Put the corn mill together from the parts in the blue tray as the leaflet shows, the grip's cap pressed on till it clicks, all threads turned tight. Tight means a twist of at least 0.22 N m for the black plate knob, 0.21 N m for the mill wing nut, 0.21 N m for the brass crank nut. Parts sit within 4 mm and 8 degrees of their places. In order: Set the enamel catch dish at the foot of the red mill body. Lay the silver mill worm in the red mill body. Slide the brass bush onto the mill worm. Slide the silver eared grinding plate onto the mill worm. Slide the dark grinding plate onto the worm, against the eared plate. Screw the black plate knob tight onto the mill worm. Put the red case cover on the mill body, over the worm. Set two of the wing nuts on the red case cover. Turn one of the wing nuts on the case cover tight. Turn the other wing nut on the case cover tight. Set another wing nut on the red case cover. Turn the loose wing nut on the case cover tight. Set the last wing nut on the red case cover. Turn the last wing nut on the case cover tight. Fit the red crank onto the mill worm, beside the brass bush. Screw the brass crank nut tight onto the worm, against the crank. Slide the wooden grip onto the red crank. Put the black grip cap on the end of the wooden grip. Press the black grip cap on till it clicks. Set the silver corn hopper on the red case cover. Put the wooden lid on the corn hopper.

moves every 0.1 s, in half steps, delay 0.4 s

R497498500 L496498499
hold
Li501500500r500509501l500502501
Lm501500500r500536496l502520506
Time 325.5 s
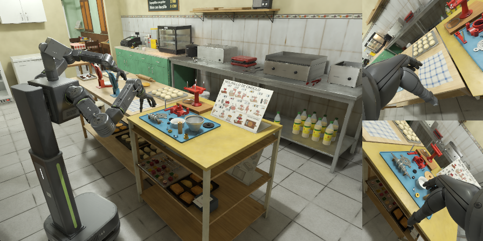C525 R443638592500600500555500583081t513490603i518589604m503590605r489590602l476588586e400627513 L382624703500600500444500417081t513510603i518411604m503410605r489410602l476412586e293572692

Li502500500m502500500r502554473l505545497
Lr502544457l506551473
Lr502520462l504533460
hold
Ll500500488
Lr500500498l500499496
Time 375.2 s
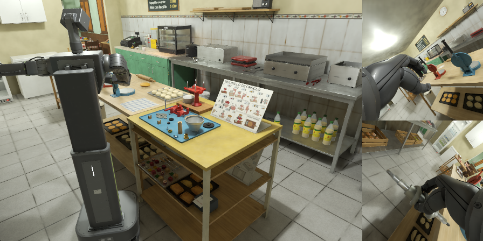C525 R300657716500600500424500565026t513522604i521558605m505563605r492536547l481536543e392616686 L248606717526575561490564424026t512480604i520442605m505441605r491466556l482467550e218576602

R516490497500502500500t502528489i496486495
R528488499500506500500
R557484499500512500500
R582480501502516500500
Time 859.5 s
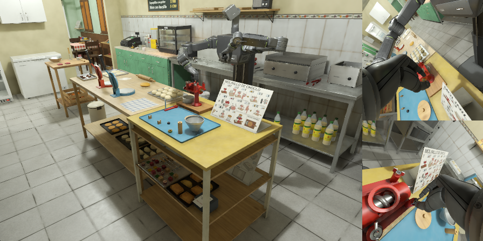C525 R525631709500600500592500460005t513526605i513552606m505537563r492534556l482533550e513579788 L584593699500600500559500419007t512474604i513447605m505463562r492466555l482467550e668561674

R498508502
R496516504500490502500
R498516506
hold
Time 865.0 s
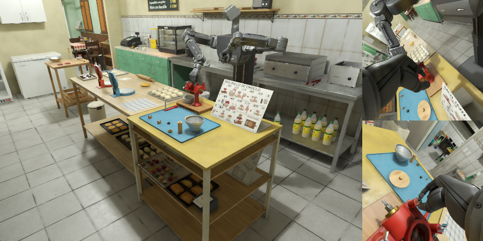C525 R526635708501600499441500419003t505527604i515550605m505537561r492534554l483533549e516552789 L584593699500600500559500419007t512474604i513447605m505463562r492466555l482467550e668561674

R496498504500548500500e503540478
R496498504500550500500
R496498504500550500500
R496498506500536502500
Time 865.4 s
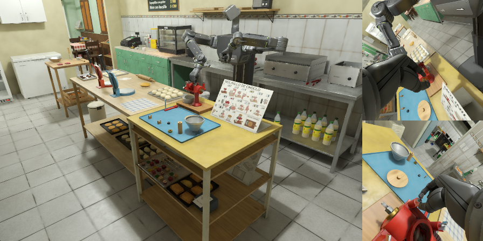C525 R526635708501600499431500428003t503527603i515549604m505537561r492534554l483533549e516555788 L584593699500600500559500419007t512474604i513447605m505463562r492466555l482467550e668561675

hold
hold
R500498506500498500500
hold
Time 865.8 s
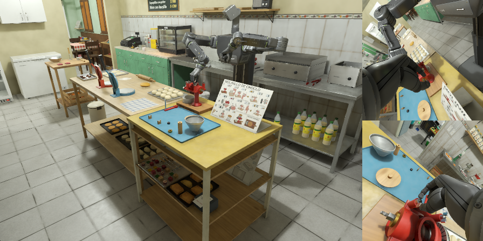C525 R526635707501600499416500445003t501527603i515548604m505537561r492534554l483533549e517559786 L584593699500600500559500419007t512474604i513447605m505463562r492466555l482467550e668561674

hold
R500498504500500500500
hold
R500498504500500500500 L500498502500498500500
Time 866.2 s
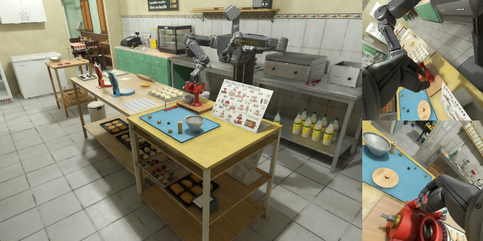C525 R526635707500600499415500448003t500527603i515548604m505537561r492534554l483533549e517559784 L584593699500600500559500419007t512474604i513447605m505463562r492466555l482467550e668561674

R498498506500496500500 L498496498502496502500
R498498506500490500500 L497494488504490506500
R500498506500482500500 L495490476506482510500
R500496506500472500500 L492488466507472514500
R500496506500462500500e476518531 L490486455509466518500
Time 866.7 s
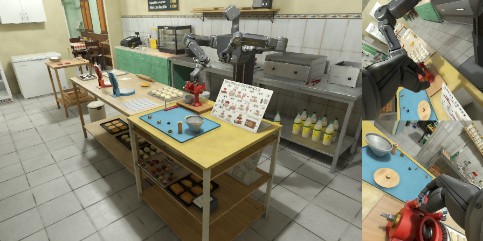C525 R526635707501600499416500446003t501527603i515548604m505537561r492534554l483533549e517559785 L584593699500600500559500419007t512474604i513447605m505463562r492466555l482467550e668561674

R500496508500456500500 L488484449511462521500
R500494508500454500500 L487482445513460523500
R500492506500454500500 L487482445513458523500
R500488506498454500500 L487482445513458523500
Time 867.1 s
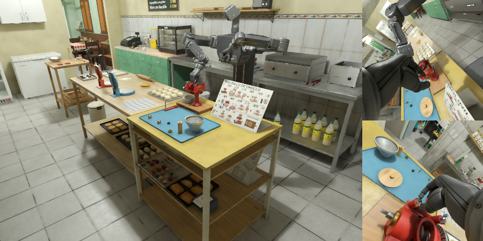C525 R526635708501600499423500436004t503527604i515549604m505537561r492534554l483533549e516559787 L583591694493600504568507427007t512474604i513447605m505463562r492466555l482467550e671563675

R496472506498458500500t505500500i499502501r500500501 L489482445513458523500
R486442505498466500500t504495500i499506501m500500501 L489482445511458523500
R462432502500472502500t503490500i499511500l500500501e495464530 L489482445511458523500
R434458501500466500500t501487500i499513500m500500501r499499501e491484530 L489482445511458525500
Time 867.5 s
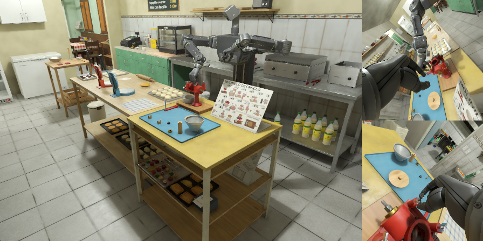C525 R525634708502600500445501417005t509526605i514551605m505537561r492534554l483533549e511561794 L580588683478597508582523448007t512474604i513447605m505463562r492466555l482467550e678567678

R408490498500460500500 L487484445513458525500
R394510497500454500500t500495500r500500501 L487484445513458523500
R390518501498454502500 L485484447513458523500
R398520507498452502500 L487484447513458523500
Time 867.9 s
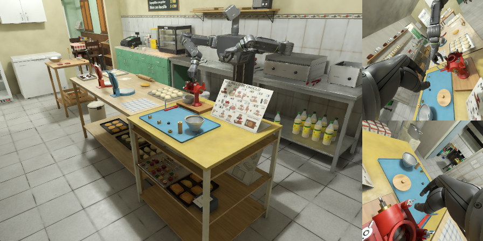C525 R522626708501600500460500408015t512520605i513559606m505537562r492534555l482533550e510558798 L577586675465593508588535468007t512474604i513447605m505463562r492466555l482467550e682569679

R409522516498452502500 L487482447511458525500
R423522526498450502500 L488482449511458523500
R436522537498450502500 L488482451511460523500
R448522546498450502500 L488484455511464521500
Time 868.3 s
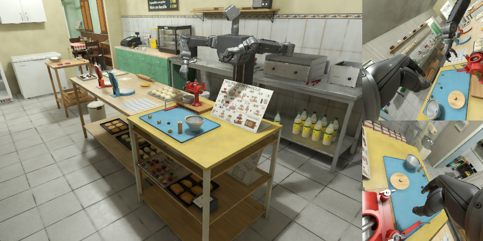C525 R505628707502600501484501401026t512513605i512566606m505537562r492534556l482533550e507562802 L575583665452587505587549492007t512474604i513447605m505463562r492466555l482467550e685571681

R457522552498452502500 L490488463509470518500
R467522558500452500500 L493490474507478512500
R475520561500454500500 L497492486504486508500
R481518559500456500500
